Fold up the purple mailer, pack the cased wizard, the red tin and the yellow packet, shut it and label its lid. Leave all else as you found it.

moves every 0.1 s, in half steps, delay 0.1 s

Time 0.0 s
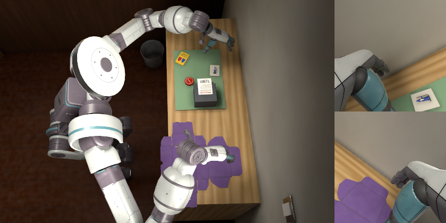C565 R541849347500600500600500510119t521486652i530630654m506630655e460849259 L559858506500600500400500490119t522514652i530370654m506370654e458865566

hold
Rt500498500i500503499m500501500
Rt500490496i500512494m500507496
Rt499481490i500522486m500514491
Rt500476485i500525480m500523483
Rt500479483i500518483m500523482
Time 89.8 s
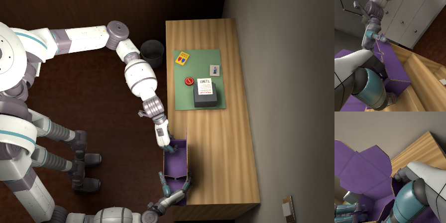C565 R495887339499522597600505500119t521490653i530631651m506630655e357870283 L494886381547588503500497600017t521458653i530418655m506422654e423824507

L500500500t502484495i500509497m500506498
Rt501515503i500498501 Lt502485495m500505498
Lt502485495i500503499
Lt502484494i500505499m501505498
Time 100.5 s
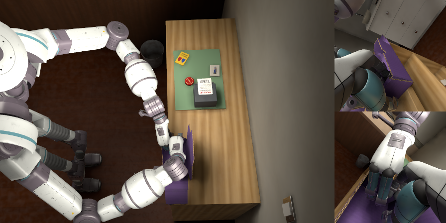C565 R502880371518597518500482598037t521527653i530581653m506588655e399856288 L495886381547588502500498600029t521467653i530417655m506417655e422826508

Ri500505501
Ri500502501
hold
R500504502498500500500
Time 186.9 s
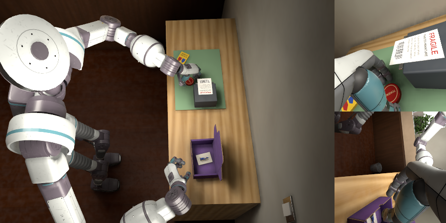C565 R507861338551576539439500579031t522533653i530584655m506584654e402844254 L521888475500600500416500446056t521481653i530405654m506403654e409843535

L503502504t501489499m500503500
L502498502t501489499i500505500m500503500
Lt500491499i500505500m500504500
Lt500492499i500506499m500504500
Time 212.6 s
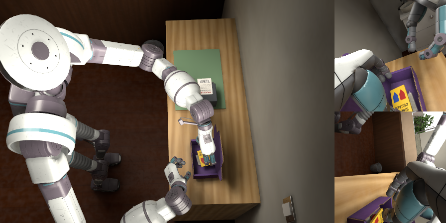C565 R507861338551576540439500579031t522533653i530584655m506584654e402844254 L532862360501600496466504594081t521495653i530393654m506392655e467837480

L480446503492464499500t500495500i500506500m500506500
L486446502492464499500t500494500i500508500m500509500
L492446499492462499500t500490500i500510500m500510500
L498448498492462499500t500490500i500505500m500505500
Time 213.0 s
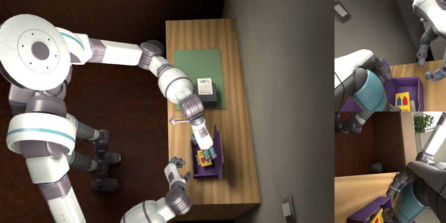C565 R507861338551576540439500579031t522533653i530584655m506584654e402844254 L528850360503600491443510582068t522487653i530399654m506398655e465838483

R506502499499508504500t500497500i500502500m500503500 L503446495492464499500t500496500i500504500m500505500
R516504500497520508500 L510448497494464499500t500497500
R524504501496530513500i500502500 L512448496494464499500t499500500m500501500
R528506500494534515500 L511450494492464499500t500496500i500504500m500502500
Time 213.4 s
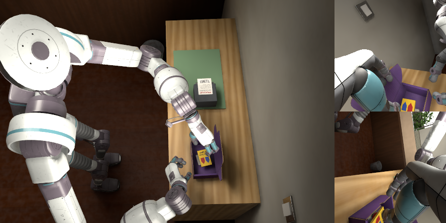C565 R508862338551578536444499583034t521531653i530585655m506586654e402844254 L529839360507599486424514564053t522479653i529405654m506406655e465839480

R528506500494534515500 L516454496492464499500t500499500i500503500m499503500
R530508500496534515500 L520460497494462499500t500496500i500505500m499505500e514494468
R530506500496534515500 L526468500494462497500t500496500i500505500m500505500
R530506498496534515500 L535478501494464497500m500505500
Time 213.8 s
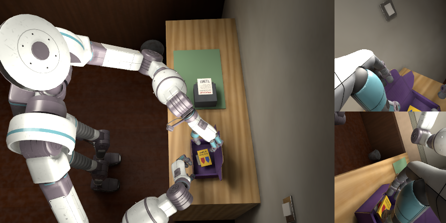C565 R514863338549585520465498594036t521530653i530586655m506587654e406845255 L532830359511598483410517541047t522477653i529409654m506409655e467839473

R528506500494534515500 L543490504492464497500t500496500i500504500m500504500
R530506500494534515500 L551498507492462499500t500496500
R522506501495528511500 L554504509494462499500t500496500
R512502500 L556504508494464497500t500498500i500502500m500501500
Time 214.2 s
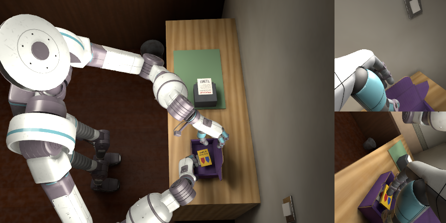C565 R520865337542590506489499599036t521530653i530586655m506587654e411845257 L540827360517597480403520515037t522472653i529414654m506414655e468840467

L541502506495472497500t499500500i501500500e505498477
L521502503498484498500t500499500e505496489
Li500499500
R500500500500500500500 Lt500499500m500499500
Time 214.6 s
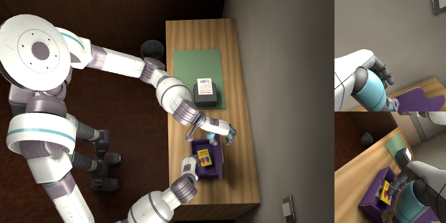C565 R522865337541591502495500600036t521530653i530586655m506587654e412845258 L549827361521596480402521495035t521470653i530415654m506415654e469840462

R500500500
hold
hold
Le492510489
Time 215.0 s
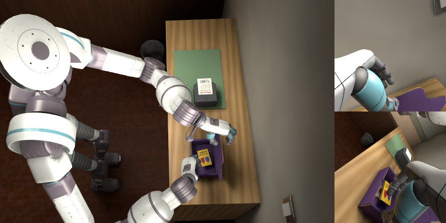C565 R521865337541591502495500600036t521530653i530586655m506587654e412845258 L549827361522596480402521495034t521469653i530415654m506414655e469840462

Le480530469
L500500498e469544450
Le464548442
Le464546440
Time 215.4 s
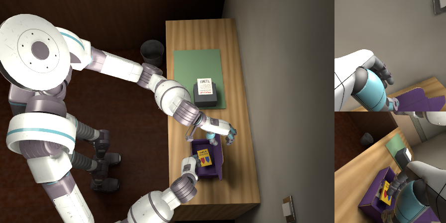C565 R521865337541591502495500600036t521530653i530586655m506587654e411845258 L549827361521596480402521495034t521469653i530415654m506414655e466845456

L500502500e469536452
Le482518474
hold
hold
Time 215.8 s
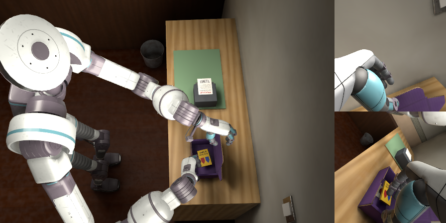C565 R521865336541591502495500600036t521530653i530586655m506587654e412845258 L549827361521596480402521495034t522469653i530415654m506414655e460852447

hold
hold
R514532500t500501500i500499500 L498514500499500496500m500501500e499500524
R528562500500498500500t500503500i500498500m500499500 L496530503501500492500t500496500i500504500m500504500e501500550
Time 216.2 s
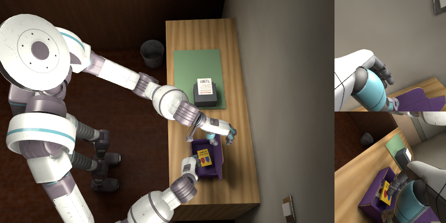C565 R522867336541591502495500600036t521530653i530586655m506587654e412846259 L549828361522595480403522495034t522469653i530415654m506414655e460851448

R533576502t501510498i500494498m500497499 L499542506501498490500t500495500m500505500e503498562
R531562502t500502500i500497500m500497500 L501540506499498492500i500505500m500505500e504494556
R524550501i500500501m499500500 L501538504499500496500t500496500i500505500m500505500e497498539
R518542500t500503500i500498500m500499500 L500536500t500501500i500501500m500501500e491506519
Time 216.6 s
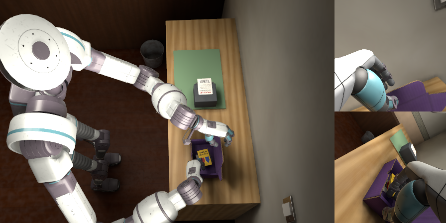C565 R528879337540591503494500600027t522535652i530582654m506584654e413849262 L549835362528594481404527494025t522465653i530420655m506420655e460851457

R510524501t500499500i500499500m500499500 L500524498t500494499i500504499m500502499
Rt500501500i500498500m500499500 Lt499500500i500501500m500501500
Rt500507499i500494499m500497500 Lt500499500i500501500m500501500
Rt500499500i500499500m500499500 Lt501493498i500504499m500503499
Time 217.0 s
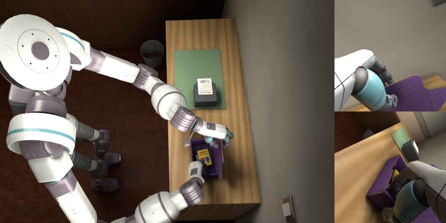C565 R530883337541591503494500600027t522535653i530581655m506583654e414851265 L549839362528594481404527494019t521462653i530423654m506422654e459852460

R500502500t500501500i500497500m500496500 Lt500498500i500502500m500502500
Rt499501501i500497501m500496501 Lt500498501i500503501m500504501
Rt500502500m500496500 Lt499500501i500502501m500504501
Rt500503500i500495500m500495500 Lt500497500i500504500m500505500
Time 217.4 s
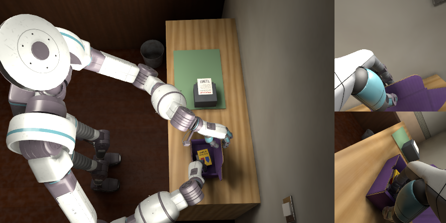C565 R530884337541591503494500600019t521538653i530576655m506579655e414851265 L549839362528594481404527494014t522460653i530425655m506425655e459852460

Rt500504500i500494500m500494500 Lt500495500i500506500m500506500
Ri500494500 Li500505500m500506500
Ri500494500m500495500 Lt500496500i500506500m500506500
Rt500498500i500494499m500494499 Lt500496500i500505500
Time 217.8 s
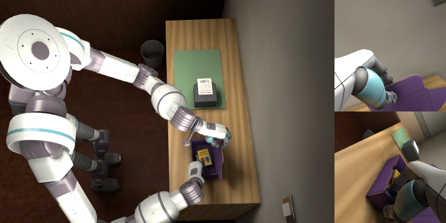C565 R530884337541591503494500600010t522541653i530570655m506573655e414851265 L549839362528594481404527494003t522455653i530431655m506432655e459852460

Ri500499499m500494500 Lt500498499i500502499m500501499
Rm500495500 Lt501490497i500506497m500503498
Rt500502500i500497499m500501500 Lt502481493i500512495m501506497
Rt501511498i500492498m500498498 Lt502478491i499514494m501507496
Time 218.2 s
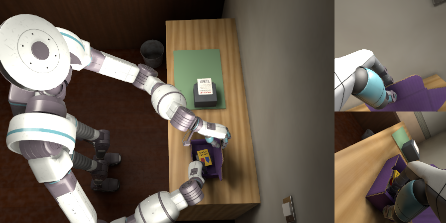C565 R530884337541591503494500600009t521539653i530569654m506568655e414851265 L549839362528594481404527494000t522453653i530434654m505434654e459852460

Rt502519495i499486496m501495497 Li499514494m501507496
Rt502523492i499484494m501493496 Lt502479492i499515494m500508496
R498502500
Rt503523492i500483493m500492497
R500504500
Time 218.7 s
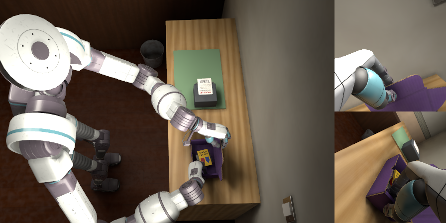C565 R530884337541591503494500600004t521542653i529566655m506567654e414851265 L549839362528594481404527494000t522453652i529434654m505435654e459852460

Ri499483493
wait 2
R500504498
hold
L500496502
hold
